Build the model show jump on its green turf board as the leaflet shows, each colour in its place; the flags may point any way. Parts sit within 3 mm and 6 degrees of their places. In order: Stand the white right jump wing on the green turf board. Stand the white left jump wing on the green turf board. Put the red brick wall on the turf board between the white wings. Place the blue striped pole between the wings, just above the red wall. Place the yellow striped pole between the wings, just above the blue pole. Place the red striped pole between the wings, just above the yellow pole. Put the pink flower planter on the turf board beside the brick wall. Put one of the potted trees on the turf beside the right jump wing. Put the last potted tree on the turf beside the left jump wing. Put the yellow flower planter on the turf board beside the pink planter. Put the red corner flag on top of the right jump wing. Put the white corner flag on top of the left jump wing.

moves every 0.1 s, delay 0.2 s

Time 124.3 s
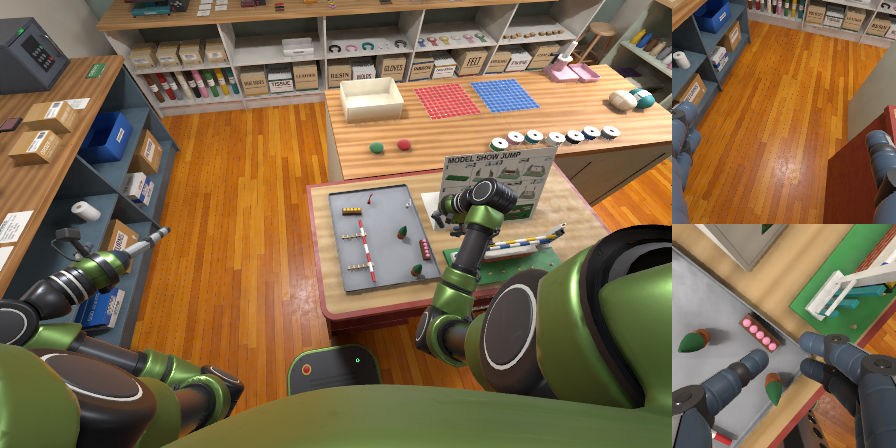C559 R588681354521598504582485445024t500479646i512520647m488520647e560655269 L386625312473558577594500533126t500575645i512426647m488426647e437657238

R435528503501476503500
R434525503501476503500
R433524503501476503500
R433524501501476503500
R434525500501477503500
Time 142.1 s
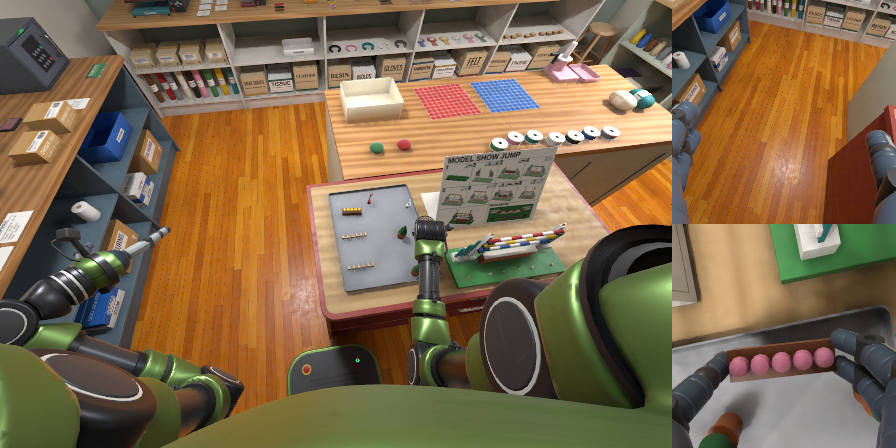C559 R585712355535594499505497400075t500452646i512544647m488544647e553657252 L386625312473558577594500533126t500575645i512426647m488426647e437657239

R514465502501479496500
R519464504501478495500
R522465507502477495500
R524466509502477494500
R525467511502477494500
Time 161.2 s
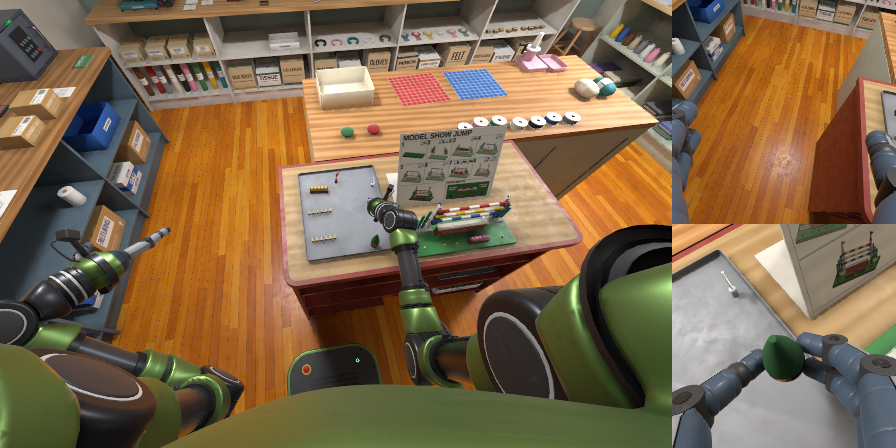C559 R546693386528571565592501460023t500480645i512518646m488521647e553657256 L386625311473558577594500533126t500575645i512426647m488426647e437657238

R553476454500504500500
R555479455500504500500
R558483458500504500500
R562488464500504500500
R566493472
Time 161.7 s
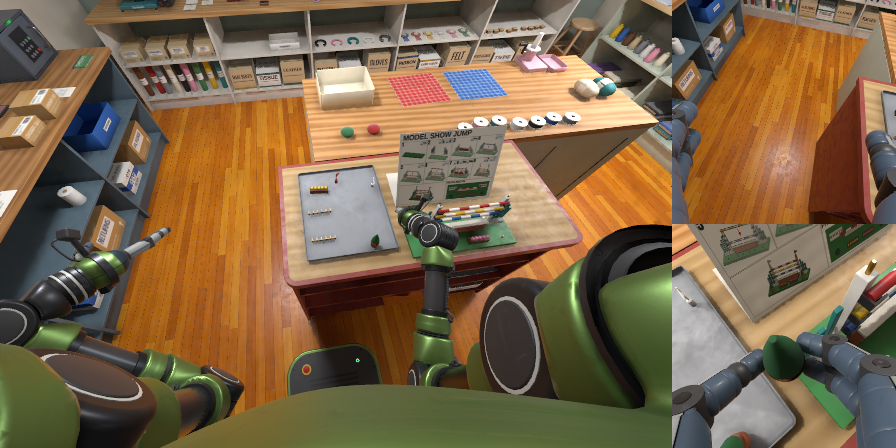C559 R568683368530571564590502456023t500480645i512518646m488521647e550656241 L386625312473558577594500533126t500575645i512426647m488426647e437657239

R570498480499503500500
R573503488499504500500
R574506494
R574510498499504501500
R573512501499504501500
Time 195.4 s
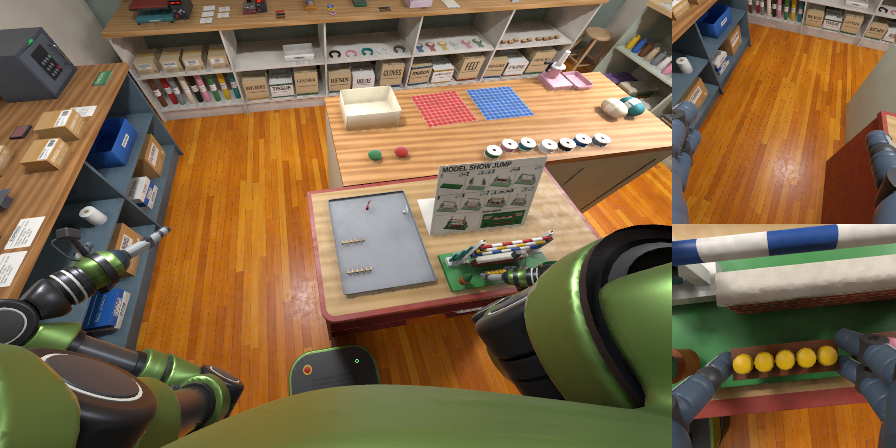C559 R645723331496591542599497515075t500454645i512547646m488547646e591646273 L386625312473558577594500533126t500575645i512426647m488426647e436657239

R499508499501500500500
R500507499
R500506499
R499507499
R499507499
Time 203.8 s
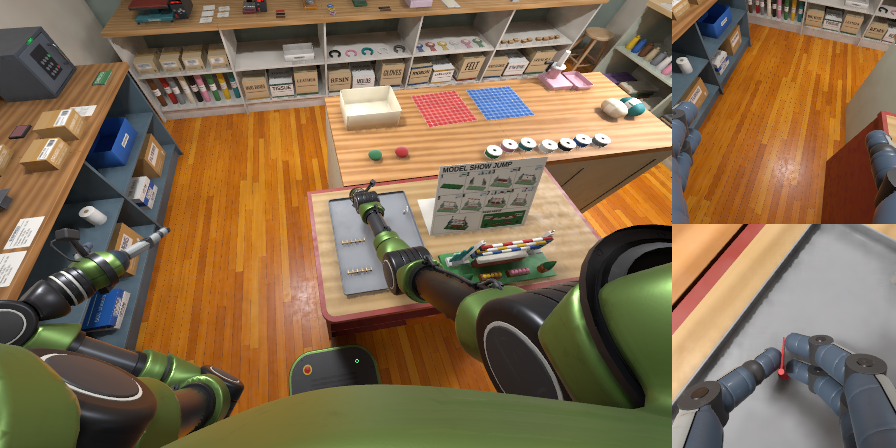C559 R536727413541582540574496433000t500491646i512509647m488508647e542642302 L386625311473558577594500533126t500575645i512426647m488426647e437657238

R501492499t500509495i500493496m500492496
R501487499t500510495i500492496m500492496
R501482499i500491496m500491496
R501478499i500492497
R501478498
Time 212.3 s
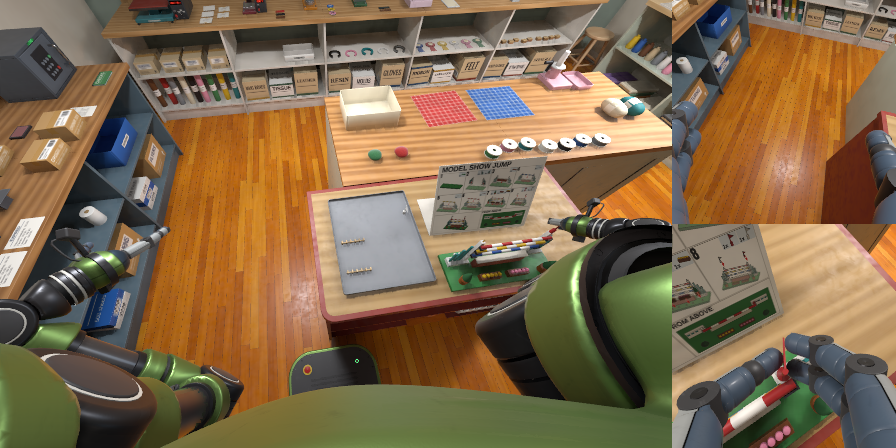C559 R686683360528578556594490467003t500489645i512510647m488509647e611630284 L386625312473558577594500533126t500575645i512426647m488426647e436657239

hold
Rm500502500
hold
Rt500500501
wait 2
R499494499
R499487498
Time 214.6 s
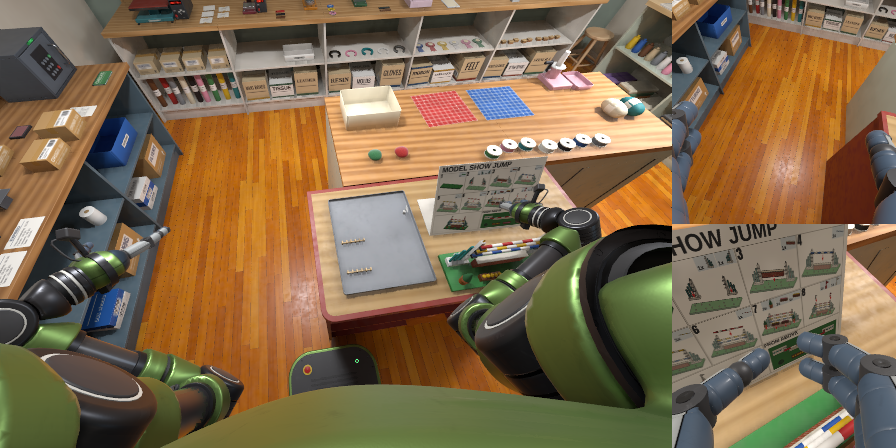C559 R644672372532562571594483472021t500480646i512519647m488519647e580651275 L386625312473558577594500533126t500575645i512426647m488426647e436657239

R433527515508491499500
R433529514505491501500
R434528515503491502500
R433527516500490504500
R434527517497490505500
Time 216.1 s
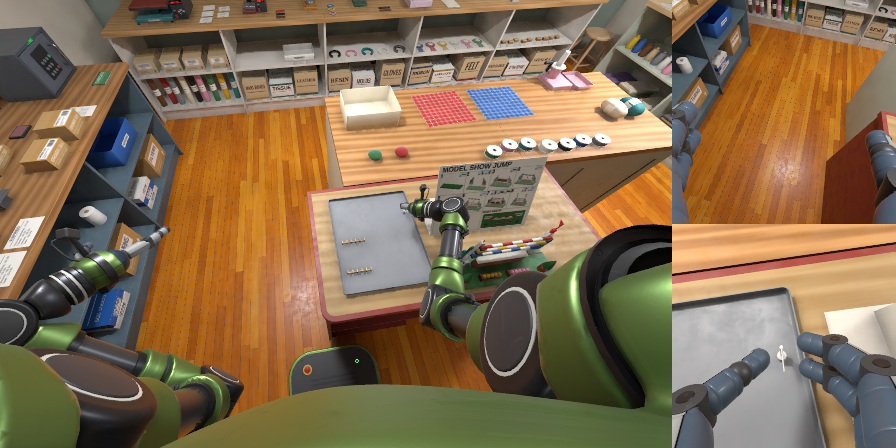C559 R575711400500574568600495506021t500480646i512519647m488519647e564652282 L386625312473558577594500533126t500575645i512426647m488426647e437657238

R500502501499499500500
hold
R500499499
hold
hold
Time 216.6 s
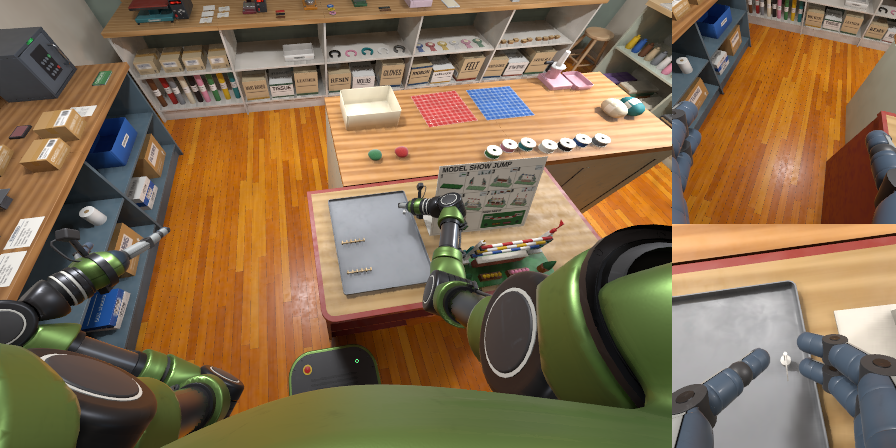C559 R575715403498576564600496509021t500480646i512519647m488519647e566649290 L386625311473558577594500533126t500575645i512426647m488426647e437657238

hold
R501499499
R501499499
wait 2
R500507500
R500515500500501500500
R500521500
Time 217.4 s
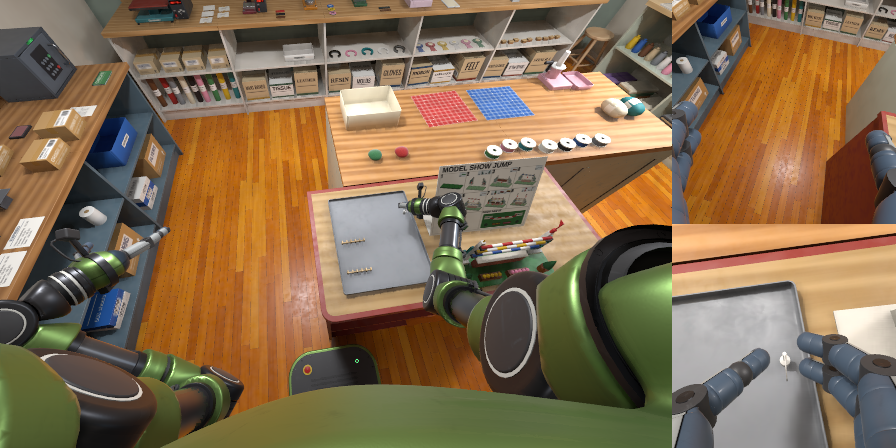C559 R575715403498576564600496509021t500480646i512519647m488519647e566649290 L386625311473558577594500533126t500575645i512426647m488426647e437657238

R500521500
R500518499
R500514498t500505500i500496500m500496500
R500509498t500506500i500495500m500495500
Rt500506500m500495500
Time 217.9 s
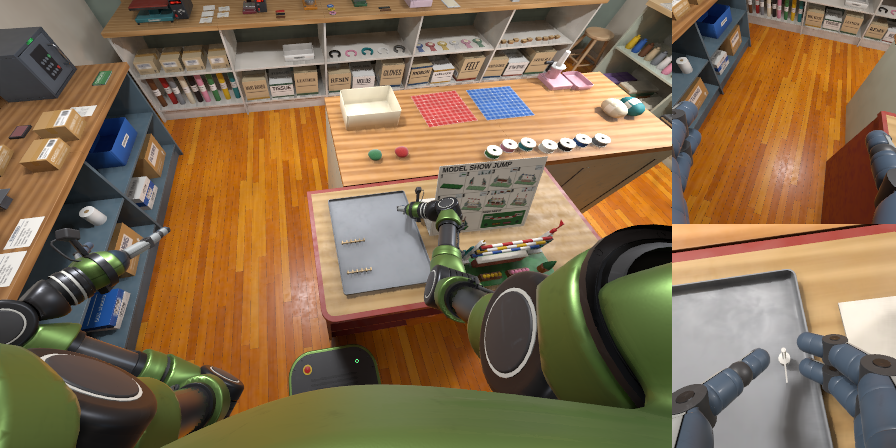C559 R575722403498576564600496508021t500480646i512519647m488519647e567647292 L386625311473558577594500533126t500575645i512426647m488426647e437657238

R500502499t500506500i500495500m500495500
Rt500506500i500495500m500495500
Rt500506500i500495500m500495500
Rt500506500i500495500m500495500
R500499499i500495500m500495500
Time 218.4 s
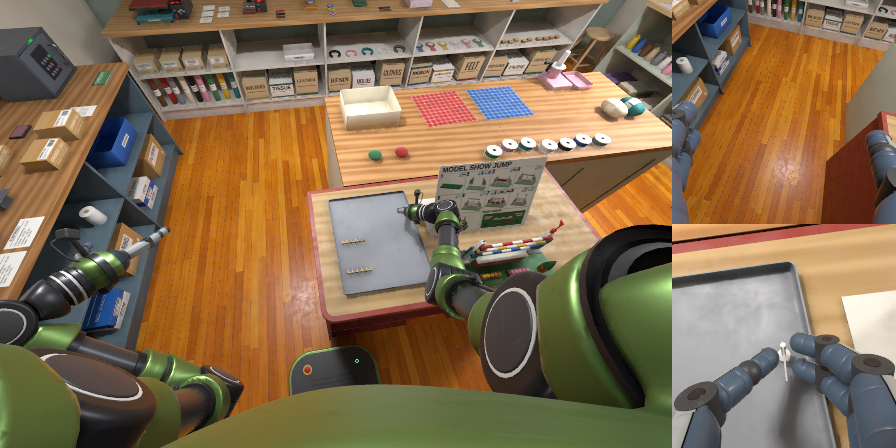C559 R575725403498576564600496508007t500488646i512512647m488513647e567647293 L386625311473558577594500533126t500575645i512426647m488426647e437657238

Rt500502500i500495500m500495500
R500497499t500504498i500498499m500498499
R500495499t500508495i500496497m500495497
R500491499t500512494i500493496m500493496
R500486499i500492496m500492496
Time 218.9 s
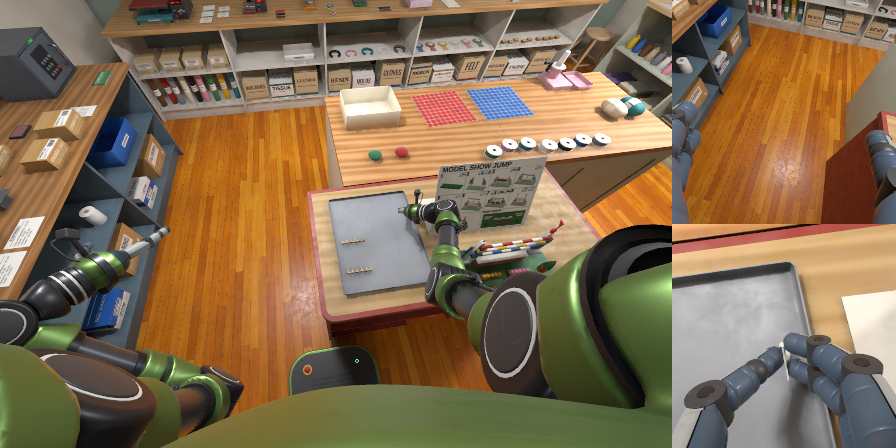C559 R575724403498576564600496508000t500492647i512508647m488508647e567647293 L386625311473558577594500533126t500575645i512426647m488426647e437657238

R500480499
R500476499
R500479499
R500486499
hold
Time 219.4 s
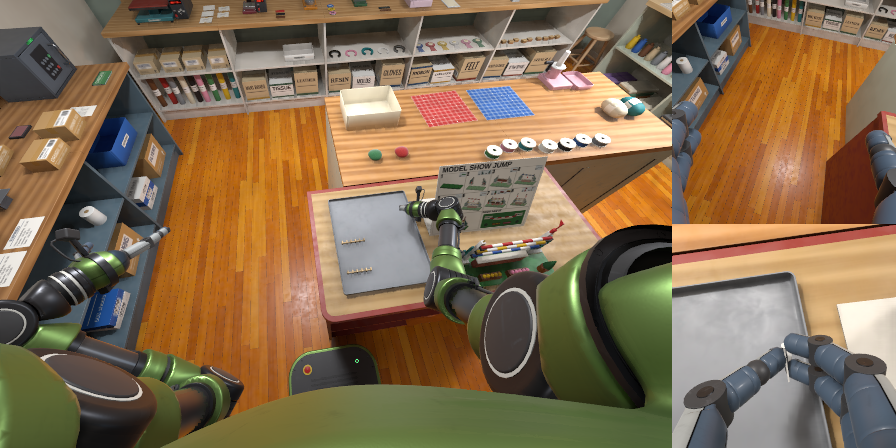C559 R575718403498576564600496508000t500494645i512509646m488508646e566648290 L386625311473558577594500533126t500575645i512426647m488426647e437657238

hold
hold
R501487496500502500500
R503474491500504500500
R508460481500507500500
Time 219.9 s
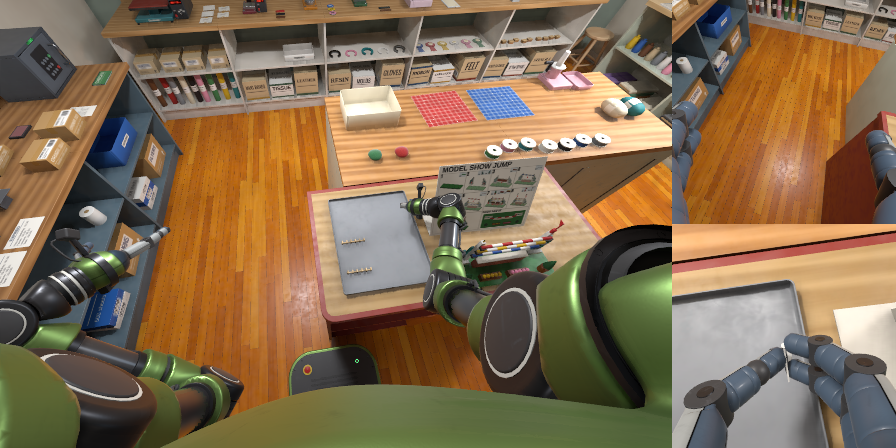C559 R575716403498577564600496508000t500494645i512509646m488508646e566649290 L386625311473558577594500533126t500575645i512426647m488426647e437657238

R513452471500509500500
R519449462501511500500
R524450456501512500500
R530455453501512500500
R536460451500512500500
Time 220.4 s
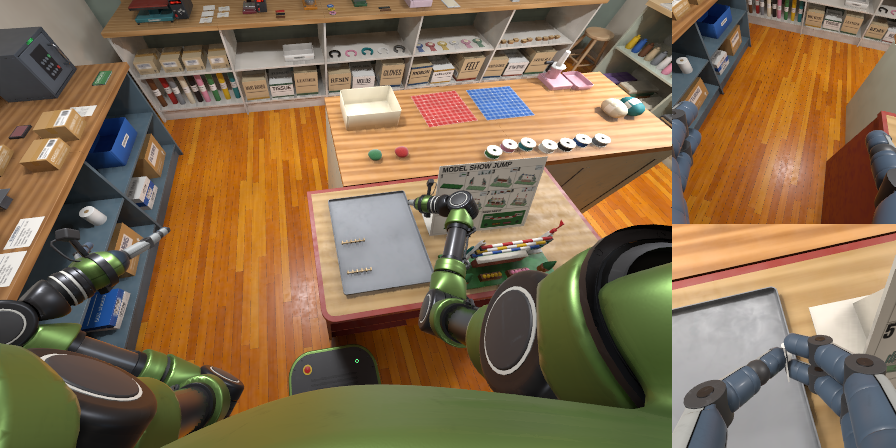C559 R580699394505576564600496497000t500494645i512509646m488508646e563653279 L386625311473558577594500533126t500575645i512426647m488426647e437657238

R540463451500512500500
R543465452500512500500
R545465453500512500500
R546465453500512500500
R547469452500512500500
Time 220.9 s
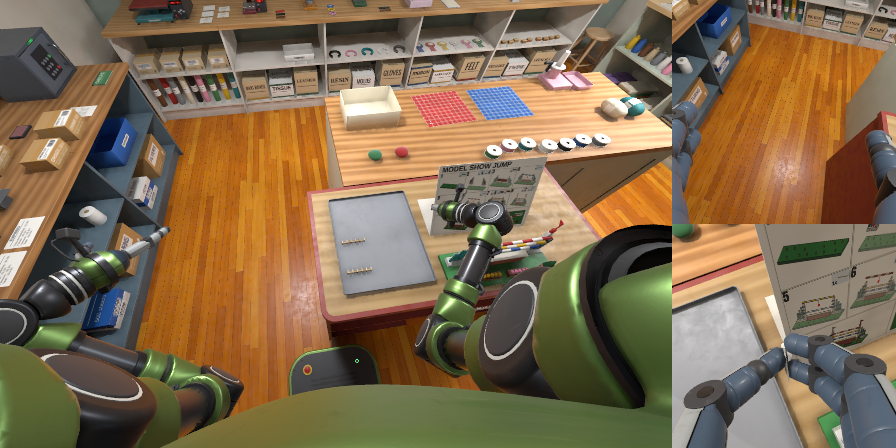C559 R595683375516576563598496480000t500494645i512509646m488508646e559656265 L386625312473558577594500533126t500575645i512426647m488426647e437657239

R548475451500511500500
R546485451500511500500
R543494453500509500500
R536501460500508500500
R528504468
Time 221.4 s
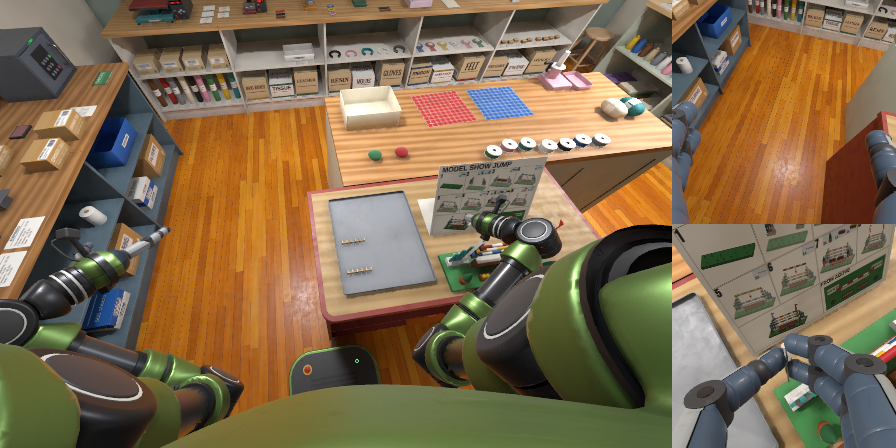C559 R614673356525576560594497465000t500494645i512509646m488508646e558657259 L386625312473558577594500533126t500575645i512426647m488426647e437657239

R517504480
hold
hold
R500500498500501499500
hold
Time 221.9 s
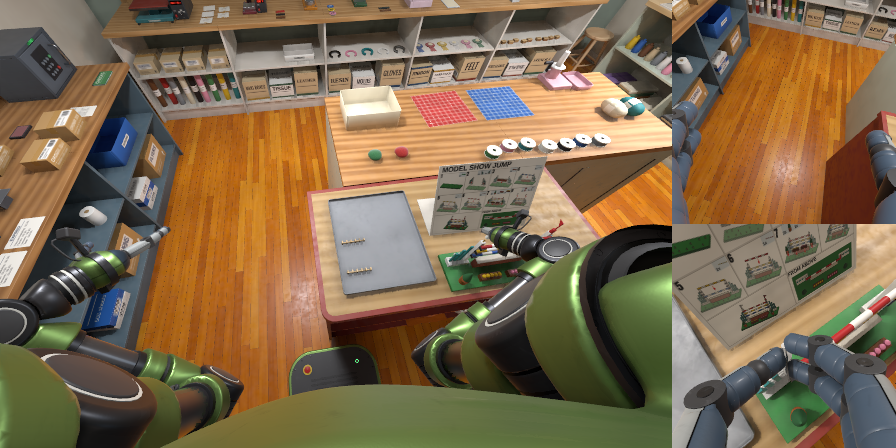C559 R623674346528576559592497460000t500494645i512509646m488508646e558657257 L386625312473558577594500533126t500575645i512426647m488426647e436657239

hold
hold
R501503499500501501500
R502507499501501502500
R502509499
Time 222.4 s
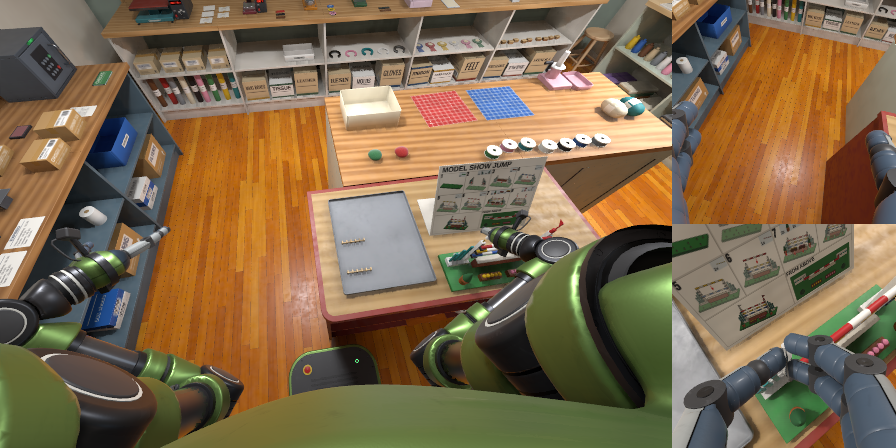C559 R623674346529576558591496459000t500494645i512509646m488508646e557657257 L386625312473558577594500533126t500575645i512426647m488426647e437657239

R501508499t500509496i500491496
R500507499
R500506499
R500505498
R500504498
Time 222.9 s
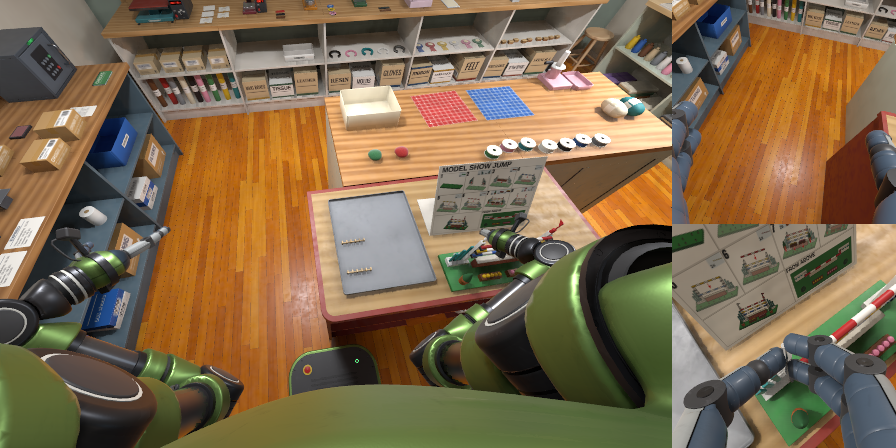C559 R623677346528576559591498459000t500494645i512508646m488508646e557657257 L386625312473558577594500533126t500575645i512426647m488426647e436657239

hold
R500501499
hold
hold
R500501499
R500503499
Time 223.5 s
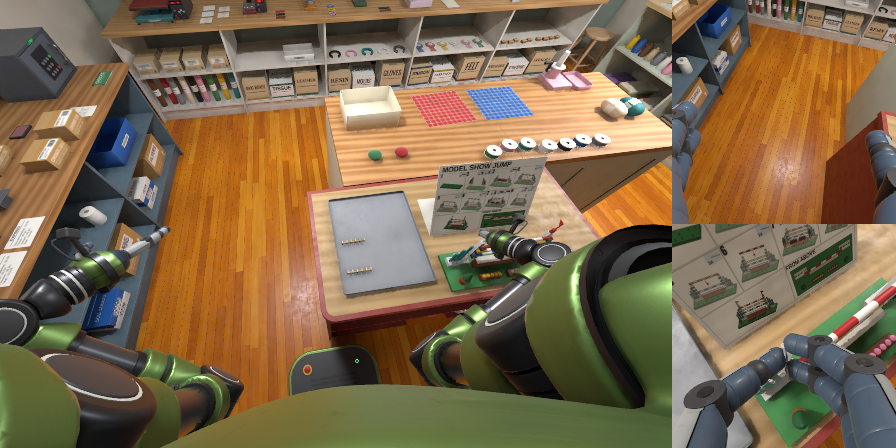C559 R624679346528576559591498459000t500494645i512508646m488508646e556657256 L386625312473558577594500533126t500575645i512426647m488426647e436657239

R500505499
R500506499
hold
hold
hold
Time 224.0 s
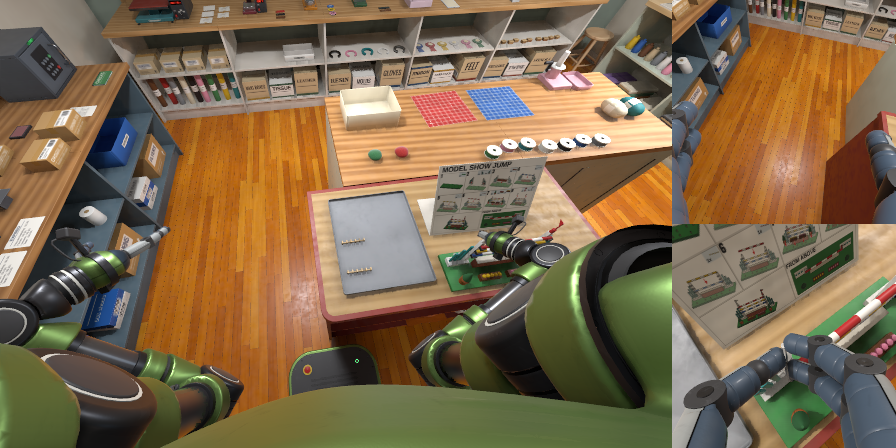C559 R624680346528576559591498459000t500494645i512508646m488508646e556657256 L386625312473558577594500533126t500575645i512426647m488426647e436657239

hold
Rt500505498i500495498m500496498
Rt500499500i500499500m500499500
Rt500498500i500502500m500501500
Rt500497500i500503500m500503500
Rt500497500i500504500m500504500
Rt500491500i500508500m500508500
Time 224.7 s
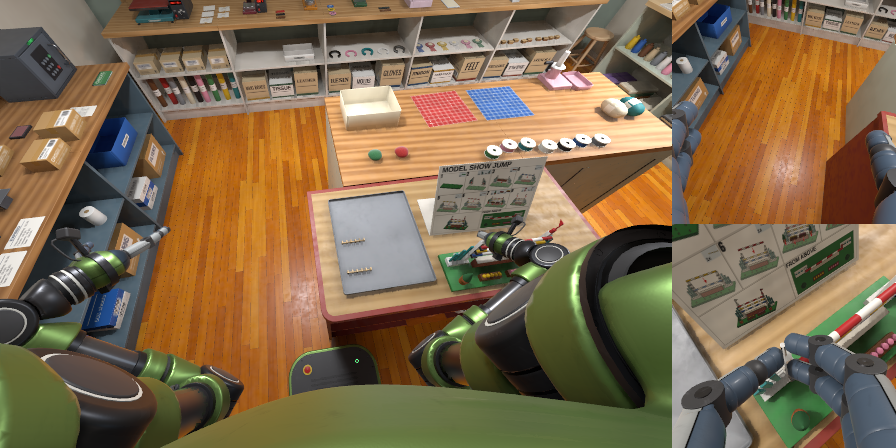C559 R624681346528576559591498459000t500492645i512509646m488509647e556657256 L386625312473558577594500533126t500575645i512426647m488426647e437657239

Rt500489500i500508500m500509500
Rm500507500
hold
hold
hold
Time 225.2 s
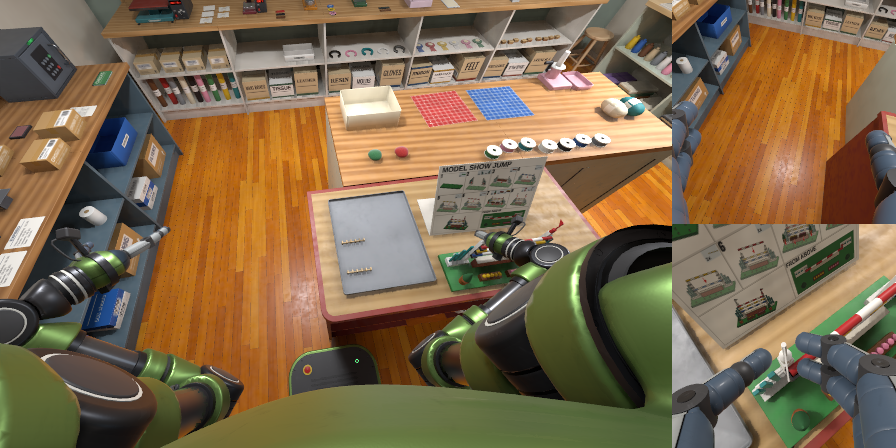C559 R624681346528576559591498459022t500480645i512519646m488519646e556657256 L386625312473558577594500533126t500575645i512426647m488426647e436657239

hold
R500495499
R500489498
R500480499
R500474498t500496500i500505500m500505500
R501471497t500487500i500513500m500513500
R503472494501501500500t500479500i500521500m500521500
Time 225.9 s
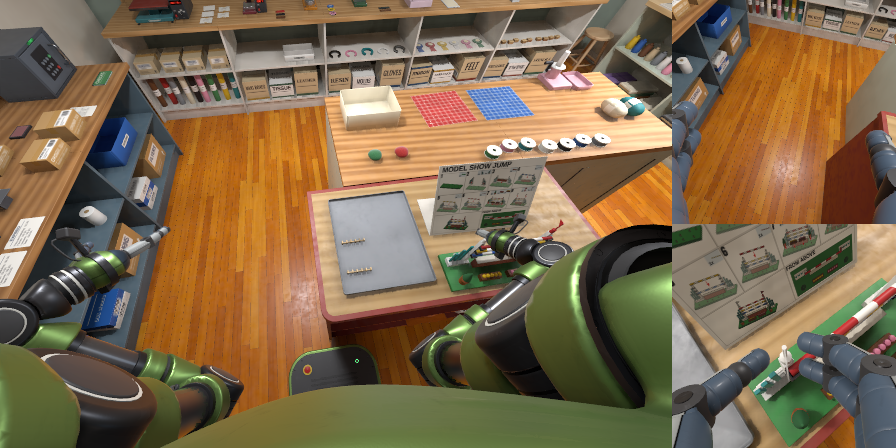C559 R624676346528576559591498459023t500479645i512519646m488519646e557657257 L386625312473558577594500533126t500575645i512426647m488426647e436657239

R510476484502503499500t500474500i500526500m500526500
R518480472503505498500t500472500i500528500m500528500
R527485458504508497500t500473500i500529500m500529500
R533489448505509497500t500472500i500529500m500529500
R537494442504510497500
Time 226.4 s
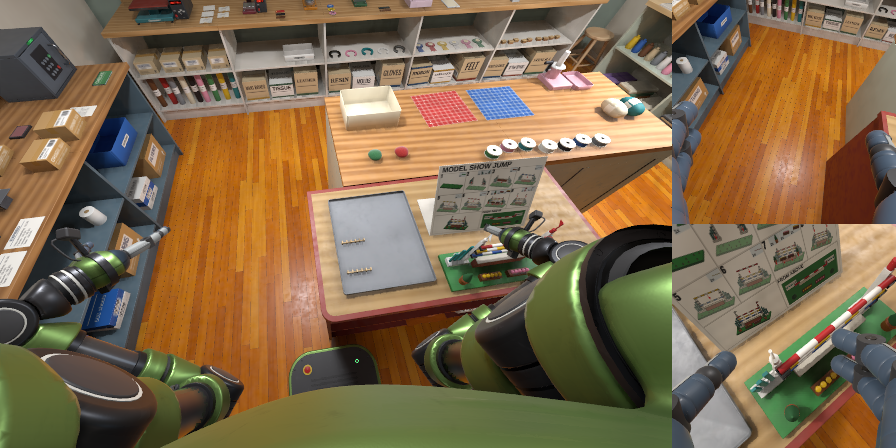C559 R627667341531574559589498455084t500449646i512549647m488549647e558657257 L386625312473558577594500533126t500575645i512426647m488426647e436657239

R539496440504510498500t500489499
R539499440502511499500
R538501441501511500500
R536505444500510501500
R533508448500509501500
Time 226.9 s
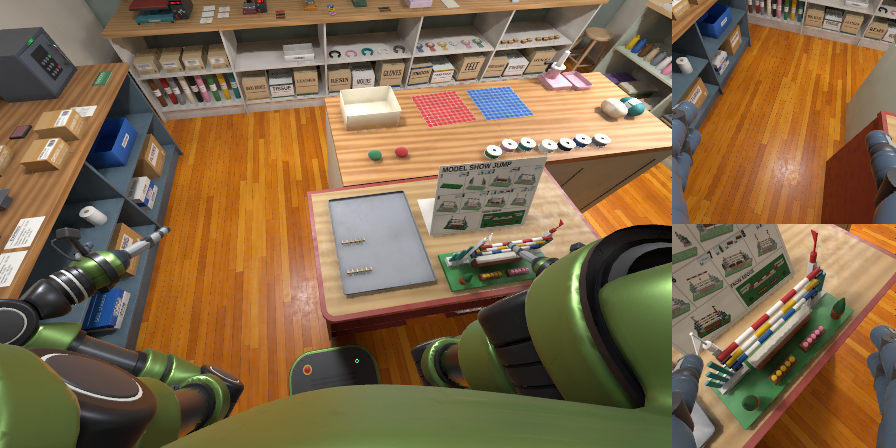C559 R643665318541570559583498444126t500425646i512574647m488574647e556657255 L386625312473558577594500533126t500575645i512426647m488426647e437657239

R527511457500507501500
R519511467499505501500
R511509480499503501500
R505504490
R502501496
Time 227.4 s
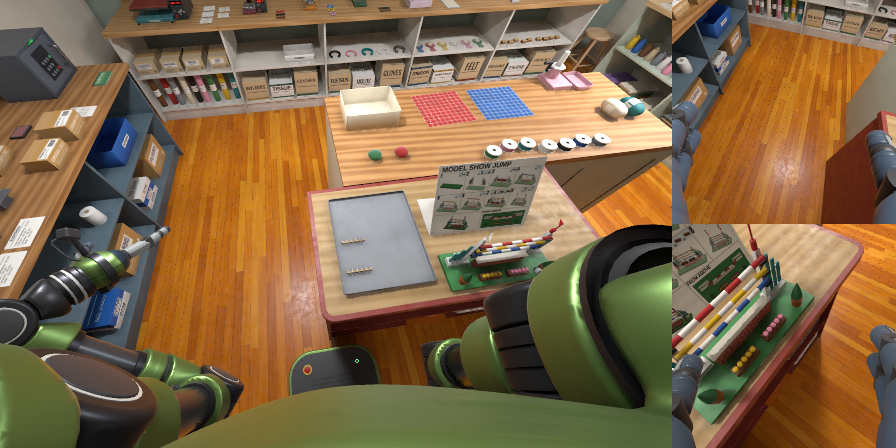C559 R654668300546570554576500435126t500425645i512574647m488574647e560657254 L386625312473558577594500533126t500575645i512426647m488426647e436657239

hold
hold
hold
hold
hold
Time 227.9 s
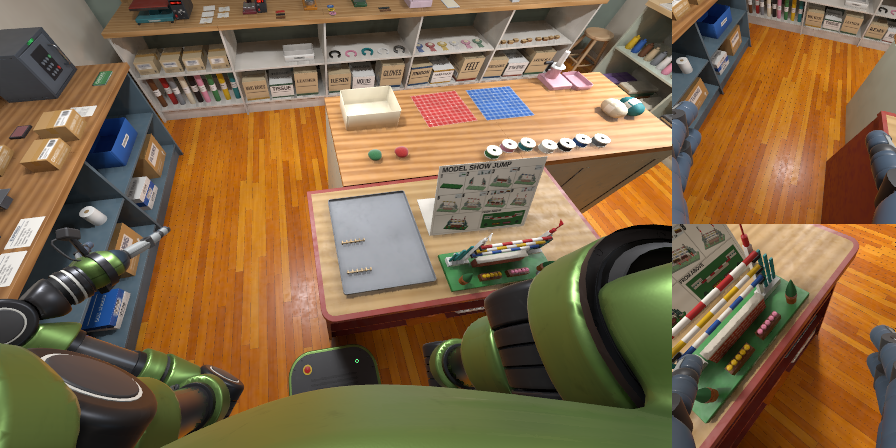C559 R655669298546571553576500435126t500425645i512574647m488574647e561657254 L386625312473558577594500533126t500575645i512426647m488426647e436657239

hold
hold
hold
hold
hold
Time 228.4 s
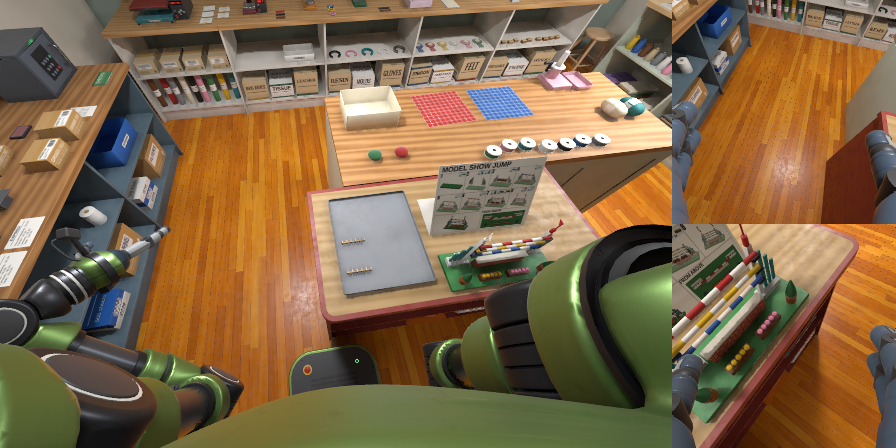C559 R655669298546571553576500435126t500425645i512574647m488574647e561657254 L386625312473558577594500533126t500575645i512426647m488426647e436657239

done
